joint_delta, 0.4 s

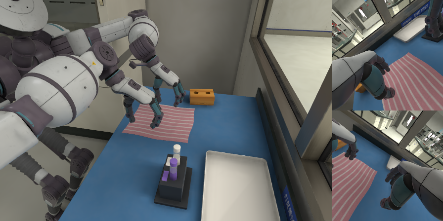R joints 134 37 -83 129 64 -92 85, 628 5 955, 0 0 -100, 99 11 0, 60, tips 21 18 153, 34 98 155, 9 98 155. L joints 143 67 -101 134 62 -75 73, 641 227 908, 1 0 -100, -100 -2 -1, 60, tips 22 -18 153, 33 -98 155, 9 -98 155. Torso joints 272. Base. Camera 913 -521 1411, -29 77 -57, 94 35 0

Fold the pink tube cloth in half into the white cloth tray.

R457426456465427513538500t500500500i500500500m500500500 L467580486526455512493501t500500500i500500500m500500500 B500500500
